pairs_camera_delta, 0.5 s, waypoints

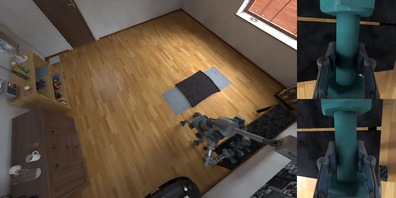R 1172 826 1454, 44 56 70, -82 57 7, 30. L 1313 742 1486, -5 73 68, -84 33 -42, 30. Base. Camera 2246, -3 -41 -91

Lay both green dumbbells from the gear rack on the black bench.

R: position x=+22 y=+3 z=+3 rotation rx=-0.3 ry=+0.4 rz=+0.2 grip=-30 | L: position x=+24 y=+4 z=+3 rotation rx=-0.3 ry=+0.4 rz=-0.2 grip=-10
